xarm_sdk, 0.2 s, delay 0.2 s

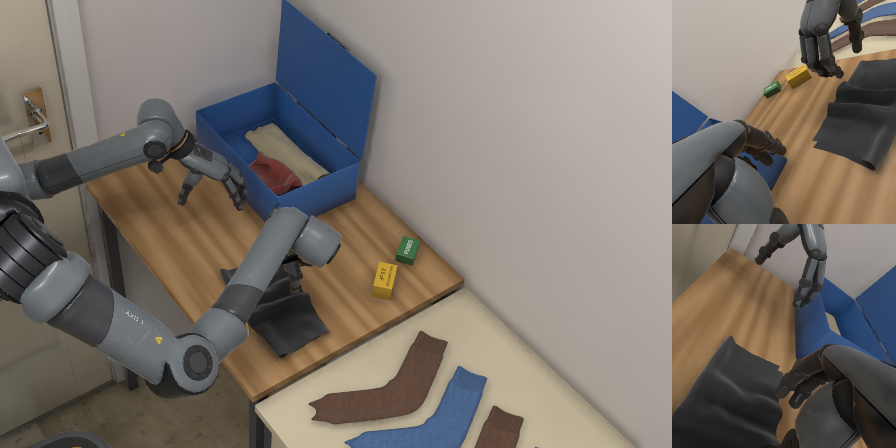R 584 -120 898, 0 -1 -100, 27 96 -1, 48, tips 17 14 124, 26 79 125, 6 79 124, -15 79 121. L 536 124 922, -1 -1 -100, -87 50 1, 96, tips 17 13 121, 29 -106 123, 6 -107 125, -18 -107 121. Base. Camera -67 -1134 2242, 42 57 -70, 84 -54 7
right.set_servo_cartesian([584.4, -119.6, 897.6, -179.5, 0.4, 164.4])
right.set_gripper_position(426)
right.move_thumb(16.9, 14.4, 123.6)
right.move_index(26.4, 78.8, 124.8)
right.move_middle(5.6, 79.2, 124.4)
right.move_ring(-15.4, 78.9, 121.3)
left.set_servo_cartesian([536.0, 124.4, 921.7, 179.7, -0.6, -119.9])
left.set_gripper_position(850)
left.move_thumb(17.1, 13.2, 121.3)
left.move_index(29.1, -105.9, 123.3)
left.move_middle(5.6, -107.2, 124.7)
left.move_ring(-18.0, -107.2, 120.9)
base.move(0.0, 0.0, 0.0)

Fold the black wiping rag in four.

right.set_servo_cartesian([572.1, -49.7, 878.9, -179.7, 0.3, 172.9])
right.move_thumb(16.9, 14.2, 123.6)
right.move_index(26.8, 78.8, 124.8)
right.move_middle(5.6, 78.8, 124.4)
right.move_ring(-15.8, 79.1, 121.3)
left.set_servo_cartesian([536.3, 124.4, 921.8, 179.7, -0.6, -119.9])
left.move_thumb(17.0, 13.2, 121.3)
left.move_index(29.4, -105.8, 122.9)
left.move_middle(5.6, -106.7, 124.2)
left.move_ring(-18.4, -106.4, 121.1)
base.move(0.1, 0.0, 0.0)
